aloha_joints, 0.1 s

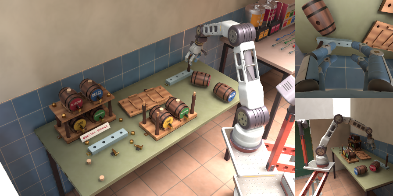R joints 73 26 92 10 48 -123, 512 -598 242, 19 -19 -96, 72 70 0, 36, tips 19 -26 147, 18 26 147, -18 26 146, -18 -26 146. Torso joints 366. Base. Camera 925 1134 1329, -5 -78 -63, -100 6 0
[1.276, 0.462, 1.601, 0.167, 0.846, -2.140, 0.29, 0.019, -0.026, 0.147, 0.018, 0.026, 0.147, -0.018, 0.026, 0.146, -0.018, -0.026, 0.146, 0.366, 0.000, 0.000, 0.000]

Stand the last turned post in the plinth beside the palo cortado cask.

[1.298, 0.564, 1.439, 0.115, 0.874, -1.991, 0.29, 0.019, -0.026, 0.147, 0.018, 0.026, 0.147, -0.018, 0.026, 0.147, -0.018, -0.026, 0.146, 0.366, 0.000, 0.000, 0.000]
